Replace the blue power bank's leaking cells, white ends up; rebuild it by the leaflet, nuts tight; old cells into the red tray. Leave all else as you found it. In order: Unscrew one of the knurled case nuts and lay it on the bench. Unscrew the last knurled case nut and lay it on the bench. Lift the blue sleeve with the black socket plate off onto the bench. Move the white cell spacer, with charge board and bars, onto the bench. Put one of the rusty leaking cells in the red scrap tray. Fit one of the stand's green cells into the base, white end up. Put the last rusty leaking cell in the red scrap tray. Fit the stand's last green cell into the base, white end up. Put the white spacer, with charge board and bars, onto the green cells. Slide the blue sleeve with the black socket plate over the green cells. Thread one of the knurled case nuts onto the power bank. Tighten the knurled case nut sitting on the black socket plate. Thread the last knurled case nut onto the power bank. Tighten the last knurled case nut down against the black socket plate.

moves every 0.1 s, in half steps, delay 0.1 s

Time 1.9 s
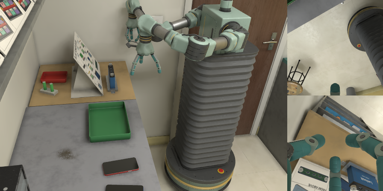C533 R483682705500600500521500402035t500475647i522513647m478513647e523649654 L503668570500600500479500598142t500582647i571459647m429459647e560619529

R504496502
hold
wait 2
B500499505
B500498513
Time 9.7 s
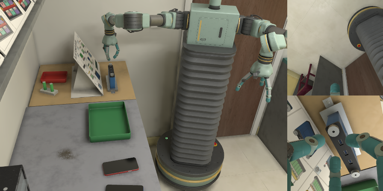C533 R450691651500600500565500424035t500475647i522513647m478513647e487614595 L634668523500600500401500515142t500582647i571459647m429459647e693620561

R502510503500626500500e504562488
R502512503500624500500
R502512503500624500500
R502510503500626500500
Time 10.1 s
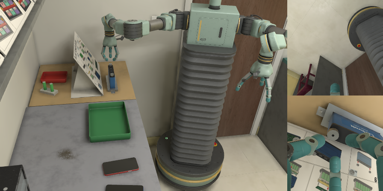C533 R450693651500600500500500400035t500475647i522513647m478513647e487625593 L634668523500600500401500515142t500582647i571459647m429459647e693620561

R500510504500626500500
R500510504498626501500
R502510503498626501500
R502510503498626501500
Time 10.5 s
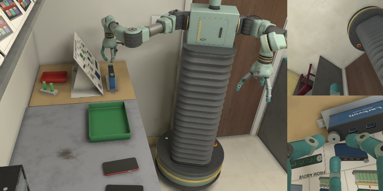C533 R450696651500600500434501425035t500475647i522513647m478513647e487636593 L634668523500600500401500515142t500582647i571459647m429459647e693620561

R502510503500626500500
R501510502500624500500
R501512502500624500500
R502512503500624500500
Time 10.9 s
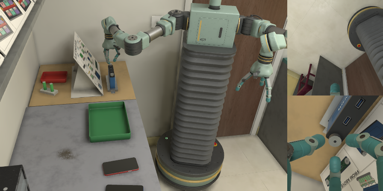C533 R450698651500600500401500486035t500475647i522513647m478513647e488647594 L634668523500600500401500515142t500582647i571459647m429459647e693620561

R502512503498626501500
R502510503500626500500
R502510503500626500500
R502510503500626500500e510546512
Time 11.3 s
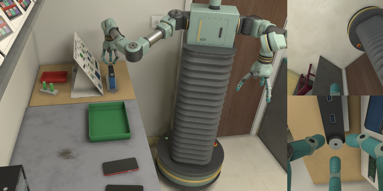C533 R450700651500600500416500554035t500475647i522513647m478513647e489657597 L634668523500600500401500515142t500582647i571459647m429459647e693620561

R502510503499626503500e509536511
R502510503499626503500
R502510503500618500500
R501506502500586500500
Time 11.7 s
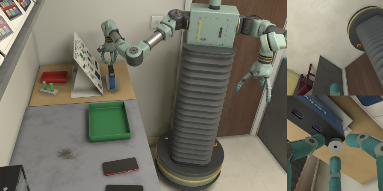C533 R449702652500600500472500596035t500475647i522513647m478513647e490664600 L634668523500600500401500515142t500582647i571459647m429459647e693620561

R501502502
hold
hold
hold
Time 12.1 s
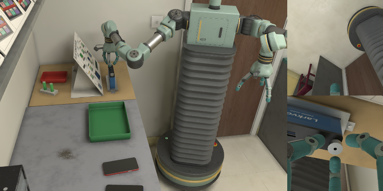C533 R449703652500600500509500600035t500475647i522513647m478513647e490669602 L634668523500600500401500515142t500582647i571459647m429459647e693620561

hold
Rt500505500i495497500m505497500
hold
Rt500505500i495497500m505497500
Rt500505500i494497499m506497499
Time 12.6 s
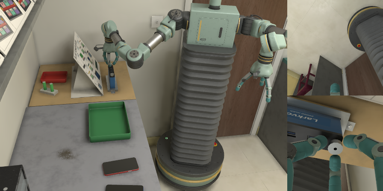C533 R449703652500600500509500600026t500479647i518511647m482511647e490669602 L634668523500600500401500515142t500582647i571459647m429459647e693620561

Rt500505500i495497499m505497499
Rt500505500i495497500m505497500
Rt500501499i498499499m501499499
Rt500504498i494497497m505497497
Rt500507496i490494494m509495494
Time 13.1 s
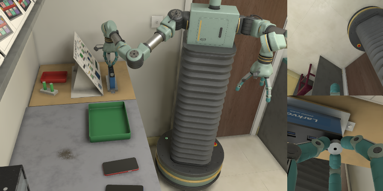C533 R449703652500600500509500600019t500483647i515509648m485509647e490669602 L634668523500600500401500515142t500582647i571459647m429459647e693620561

R501498502t500509496i488493493m512493494
Rm511494494
hold
R503496501500476500500
R504496502500434500500
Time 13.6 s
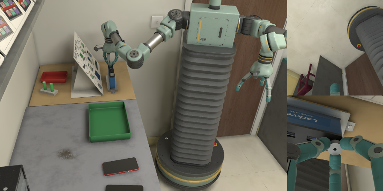C533 R449704652500600500509500600017t500484646i514508646m486508646e490669602 L634668523500600500401500515142t500582647i571459647m429459647e693620561

R503496501500394500500
R502496503500372500500
R501496502500362500500
R502496503500360500500
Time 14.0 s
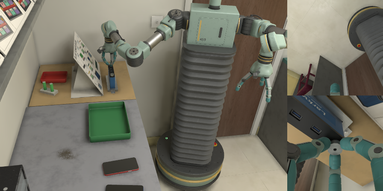C533 R449704652500600500454500589017t500484646i514509646m486508646e490665600 L634668523500600500401500515142t500582647i571459647m429459647e693620561

R504496502500360500500
R502496503500360500500e498442478
R502496503500360500500
R501496502500358500500
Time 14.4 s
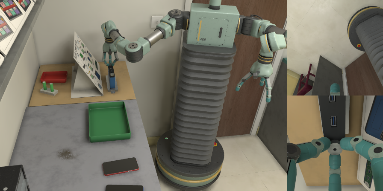C533 R449704652500600500404500529017t500484646i514509646m486508646e489656596 L634668523500600500401500515142t500582647i571459647m429459647e693620561

R501496502500358500500
R504496502500358500500
R502496503500360500500i490493495m511495495
R502496503500360500500
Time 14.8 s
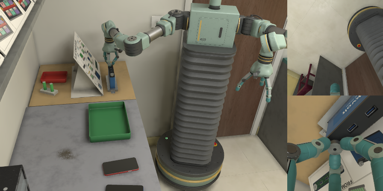C533 R449704652500600500413500452017t500484646i514509646m486508646e488647594 L634668523500600500401500515142t500582647i571459647m429459647e693620561

R501496502500360500500
R503496501500358500500
R503496501500358500500
R503498501500358500500
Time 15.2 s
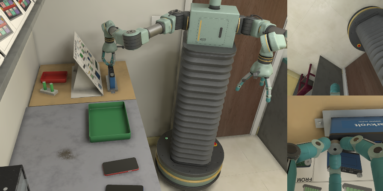C533 R449703652500600500473500404017t500484646i514508646m486508646e486638594 L634668523500600500401500515142t500582647i571459647m429459647e693620561

R501498502500360500500
R501496502500360500500
R501496502500360500500e498442504
R503496501500358500500
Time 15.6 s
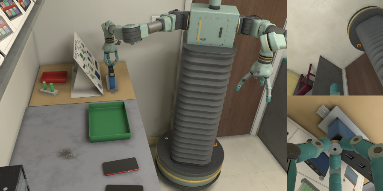C533 R449703652500600500550500414017t500484646i514508646m486508646e485630595 L634668523500600500401500515142t500582647i571459647m429459647e693620561

R503498501500358500500
R504496502500358500500
R503498501500360500500
R503498501500360500500
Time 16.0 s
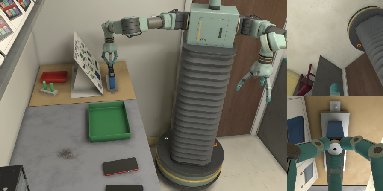C533 R449703652500600500597500476017t500484646i514508646m486508646e484620597 L634668523500600500401500515142t500582647i571459647m429459647e693620561

R503498501500360500500
R501496502498358501500
R501498502498358501500
R503498501500358500500
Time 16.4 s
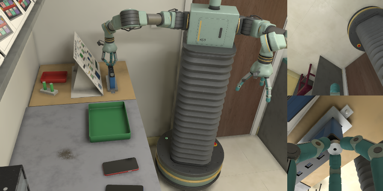C533 R449703652500600500585500553017t500484646i514508646m486508646e483612600 L634668523500600500401500515142t500582647i571459647m429459647e693620561

R504498502500360500500
R504498502500360500500
R503498501500384500500e491450534
R503498501500424500500
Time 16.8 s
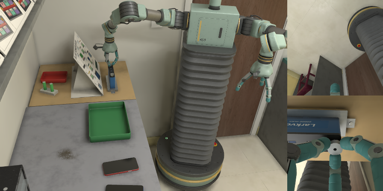C533 R449703652500600500522500598017t500484646i514508646m486508646e481604605 L634668523500600500401500515142t500582647i571459647m429459647e693620561

hold
hold
hold
hold
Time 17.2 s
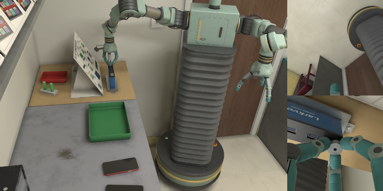C533 R449703652500600500499500600017t500484646i514508647m486508646e480599609 L634668523500600500401500515142t500582647i571459647m429459647e693619561

R501498502500512500500t500506497i492494496m508496496
R502498503500530500500t500502499i497498499m503499499
R502498503500568500500t500499500i501500500m499500500
R504498502500602500500t500498500i502501500m498501500
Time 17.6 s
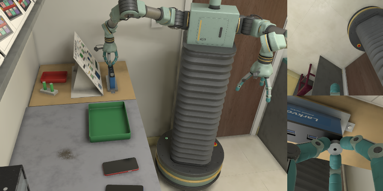C533 R449703652500600500508500600018t500484646i515508647m486509646e480600608 L634668523500600500401500515142t500582647i571459647m429459647e693620561

R501498502500628500500t500497500i502502500m497501500
R501496502500638500500t500496500i503503500m496501500
R501496502501642502500
R504496502501642502500
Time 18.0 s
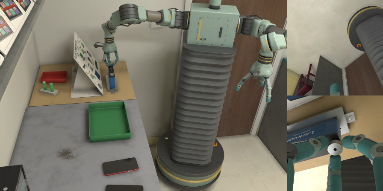C533 R449704652501600500570499571025t500480646i518510647m483510646e481606604 L634668523500600500401500515142t500582647i571459647m429459647e693619561

R504496502501644502500t500499500m498501500
R502496503498644501500t500499500i501500500
R501498502498644501500
R501498502498642501500
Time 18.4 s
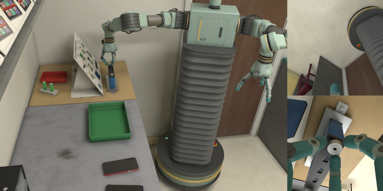C533 R449703652500600500600500498029t500478646i519511647m481511646e483615599 L634668523500600500401500515142t500582647i571459647m429459647e693619561

R501498502500642500500
R503498501500642500500
R503498501500644500500
R503496501500644500500
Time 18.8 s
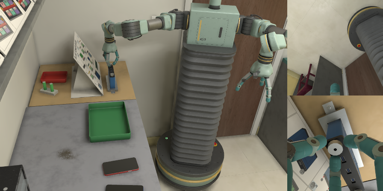C533 R449704652500600500568500426029t500478646i519511647m481511647e485624596 L634668523500600500401500515142t500582647i571459647m429459647e693619561

R502496503500644500500e511550488
R502496503500642500500
R502498503500642500500
R502498503498642501500
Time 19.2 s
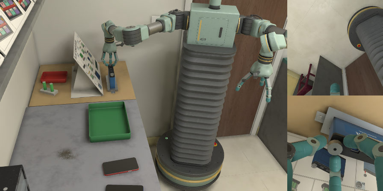C533 R449703652500600500493500400029t500478646i519511647m481511647e486632594 L634668523500600500401500515142t500582647i571459647m429459647e693620561

R503498501498644501500
R503498501500644500500
R503496501500644500500
R502496503500642500500
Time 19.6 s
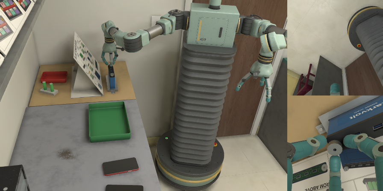C533 R449704652500600500423500436029t500478646i519511647m481511647e487641594 L634668523500600500401500515142t500582647i571459647m429459647e693619561

R502496503498642501500e509552504
R502498503500644500500
R502498503500644500500
R501498502500644500500
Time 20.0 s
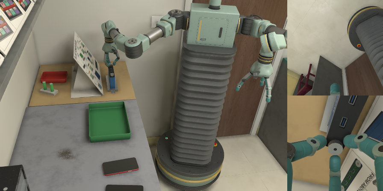C533 R449703652500600500401500512029t500478646i519511647m481511647e488650595 L634668523500600500401500515142t500582647i571459647m429459647e693620561

R501496502500642500500
R503496501500642500500e510552512
R504498502501642502500
R504498502501644502500
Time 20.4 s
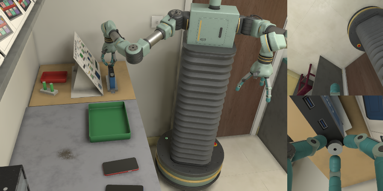C533 R449703652501600500440500580029t500478646i519511647m481511647e489659598 L634668523500600500401500515142t500582647i571459647m429459647e693620561

R502498503499644503500
R501498502498636501500
R501496502498598501500
hold
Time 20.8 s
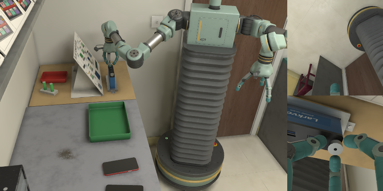C533 R449704652500600500515500599029t500478646i519511647m481511647e490668601 L634668523500600500401500515142t500582647i571459647m429459647e693620561

R502496503500520500500
hold
hold
hold
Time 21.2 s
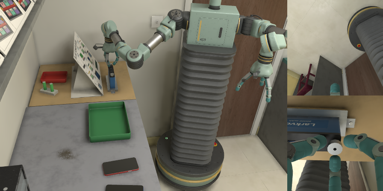C533 R449703652500600500530500595029t500478646i519511647m481511647e490670602 L634668523500600500401500515142t500582647i571459647m429459647e693620561

R503498501t500505500i495497500m504498500
hold
Rt500505500i495497500m504498500
R501498502t500505500i495497499m504497500
Rt500505500i499499499m504497500
Rt500501500i498499499m501500500
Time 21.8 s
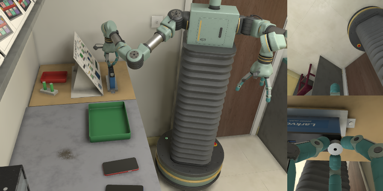C533 R449704652500600500530500595020t500483647i515509647m484509647e490670602 L634668523500600500401500515142t500582647i571459647m429459647e693620561

Rt500503498i494496497m505498497
Rt500506496i489494495m509495495
Ri490494496m508495496
Ri491495496
R503496501500476500500i492495496
R503496501500432500500e503474482
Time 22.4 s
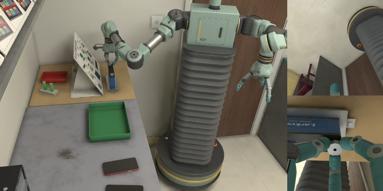C533 R449704652500600500530500596017t500484646i514508647m485508646e490670602 L634668523500600500401500515142t500582647i571459647m429459647e693620561

R503496501498390501500
R503496501498364501500
R501496502500356500500t500507497i492493495m509496495
R501496502500354500500i491492495m511496495
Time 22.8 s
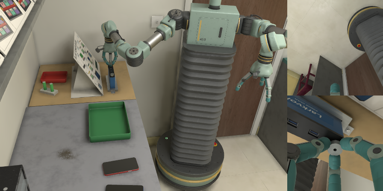C533 R449704652500600500471500596017t500484646i513509647m485508646e490665600 L634668523500600500401500515142t500582647i571459647m429459647e693620561

R501496502500354500500t500508496i490491494m512495494
R503496501500354500500
R504496502500354500500
R504496502500354500500
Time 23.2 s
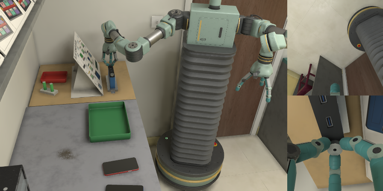C533 R449704652500600500410500544017t500484646i513508647m485508646e489656596 L634668523500600500401500515142t500582647i571459647m429459647e693620561

R504496502500354500500
R504496502500354500500e495438489
R503496501500354500500
R501496502500354500500
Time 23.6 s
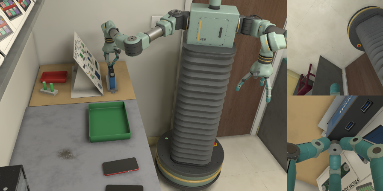C533 R449704652500600500407500463017t500484646i513508647m486508646e488647594 L634668523500600500401500515142t500582647i571459647m429459647e693620561

R501496502500354500500
R502496503500354500500
R504496502500354500500
R504496502500354500500
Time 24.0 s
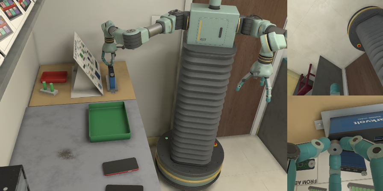C533 R449704652500600500464500407017t500484646i514508647m486508646e486637594 L634668523500600500401500515142t500582647i571459647m429459647e693620561

R501496502500354500500
R501496502500354500500
R501496502500352500500
R504498502500352500500
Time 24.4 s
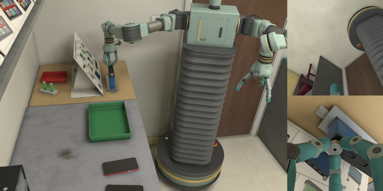C533 R449704652501600500544500410017t500484646i514508647m486508646e485628595 L634668523500600500401500515142t500582647i571459647m429459647e693620561

R502498503498354501500
R502496503498354501500
R501496502500354500500
R501496502501354502500e496446517
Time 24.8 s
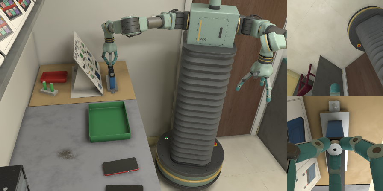C533 R449704652500600500596499472017t500484646i513508647m486508646e484620597 L634668523500600500401500515142t500582647i571459647m429459647e693620561

R501498502500354500500
R503498501498354501500
R503498501500354500500
R503496501500354500500t500508497i491491494
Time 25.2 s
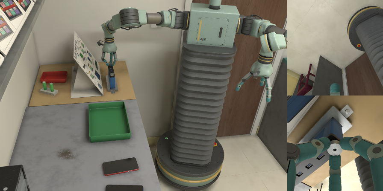C533 R449704652500600500586500552016t500484646i514508647m486508646e482611601 L634668523500600500401500515142t500582647i571459647m429459647e693619561

R501496502500354500500
R501498502500352500500
R503498501498378501500e491446541
R503498501498422501500
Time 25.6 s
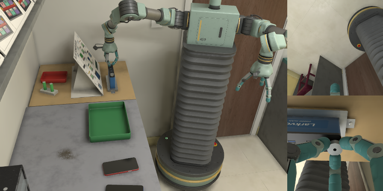C533 R449704652500600500520500598017t500484646i514507647m486508646e481602606 L634668523500600500401500515142t500582647i571459647m429459647e693620561

hold
R501498502500488500500
hold
hold
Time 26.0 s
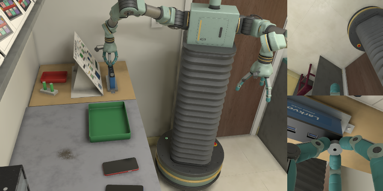C533 R449704652500600500496500600017t500484646i514507647m486508646e480597611 L634668523500600500401500515142t500582647i571459647m429459647e693620561

R503498501500512500500t500506497i492494496m507496496
R503498501500530500500t500502499i497498499m503498499
R503498501500568500500t500499500i501500500m499500500
R501498502500602500500t500498500i502501500m498501500
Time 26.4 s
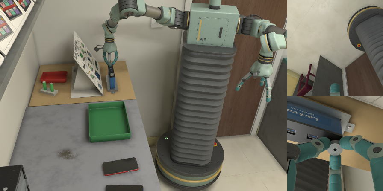C533 R449704652500600500505500600018t500483646i515508647m486509646e480598610 L634668523500600500401500515142t500582647i571459647m429459647e693620561

R501498502500628500500t500496500i502502500m497501500
R502496503500638500500t500496500i503502500m496502500
R502496503500642500500m498501500
R504496502500642500500i503502500m498501500
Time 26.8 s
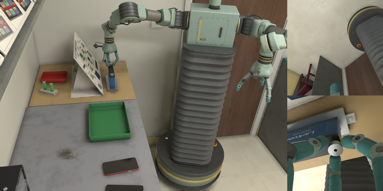C533 R449704652500600500568500573025t500479646i518509647m482510646e481605605 L634668523500600500401500515142t500582647i571459647m429459647e693620561

R504498502500644500500t500499500
R502498503500644500500
R501498502500644500500
R501496502501642502500
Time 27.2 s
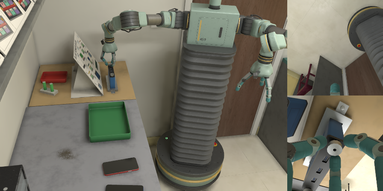C533 R449704652500600500600500501029t500478646i520511647m481511646e483613600 L634668523500600500401500515142t500582647i571459647m429459647e693620561

R503496501501642502500m499500500e516548476
R504496502501644502500
R504498502498644501500
R502496503498644501500
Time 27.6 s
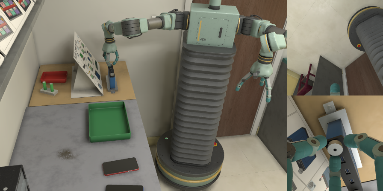C533 R449704652500600501570500428029t500478646i520511647m481511646e484622596 L634668523500600500401500515142t500582647i571459647m429459647e693620561

R501496502498642501500
R501496502500642500500
R503498501500642500500
R504498502500644500500
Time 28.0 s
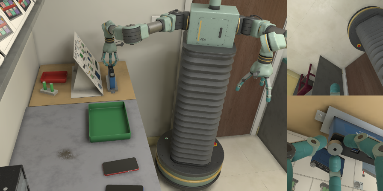C533 R449703652500600500496500400029t500478646i520511647m480511646e486630594 L634668523500600500401500515142t500582647i571459647m429459647e693620561

R502498503500644500500
R502498503498644501500
R501498502498642501500e511550498
R501496502498642501500
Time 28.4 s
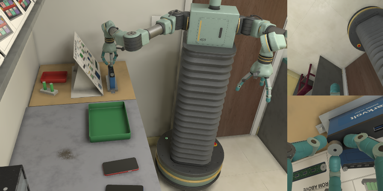C533 R449704652500600500425500434029t500478646i520511647m480511646e487640594 L634668523500600500401500515142t500582647i571459647m429459647e693620561

R503496501500642500500
R502498503500644500500
R502498503500644500500
R502498503498644501500
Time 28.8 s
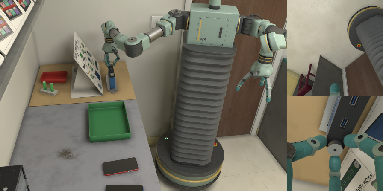C533 R449704652500600501400500509029t500478646i520511647m480511646e488648594 L634668523500600500401500515142t500582647i571459647m429459647e693620561

R503498501498642501500
R503498501498642501500
R501496502500642500500
R502496503500644500500e510550515
